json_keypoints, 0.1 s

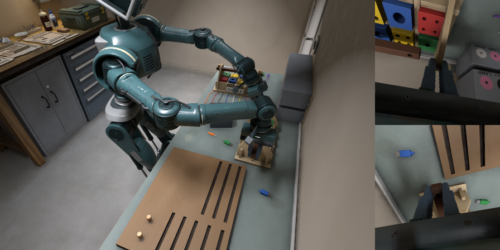R 585 -381 969, 0 -1 -100, -96 27 0, 17. L 657 -91 986, 51 -13 -85, 26 97 1, 8. Base. Camera 437 -974 1599, -12 75 -65, 99 13 -3
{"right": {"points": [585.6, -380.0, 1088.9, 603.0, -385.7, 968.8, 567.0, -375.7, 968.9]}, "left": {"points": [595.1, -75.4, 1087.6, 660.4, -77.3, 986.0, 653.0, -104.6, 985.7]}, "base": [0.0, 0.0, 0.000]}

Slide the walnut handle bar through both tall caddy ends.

{"right": {"points": [590.1, -363.9, 1088.8, 599.6, -366.1, 968.8, 580.2, -360.8, 968.9]}, "left": {"points": [594.5, -75.8, 1087.9, 658.6, -82.8, 986.2, 653.3, -102.1, 986.2]}, "base": [0.0, 0.2, 0.000]}
